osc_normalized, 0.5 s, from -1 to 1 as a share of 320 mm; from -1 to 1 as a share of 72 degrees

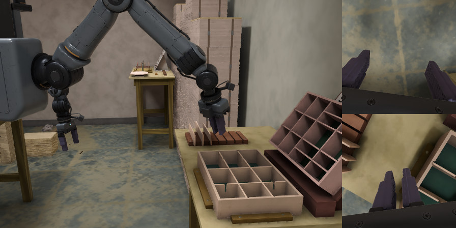R 132 -780 965, 30 -19 -94, -53 -85 0, 16. L 390 -5 747, 1 -14 -99, -100 -1 -1, 94. Base. Camera -871 -855 1291, 94 23 -26, 24 -97 -1

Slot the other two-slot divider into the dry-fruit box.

[0.400, 0.197, -0.001, -0.002, 0.011, 0.443, 0.67, 0.000, 0.000, 0.000, 0.000, 0.000, 0.000, -1.00, 0.000, 0.000, 0.000]
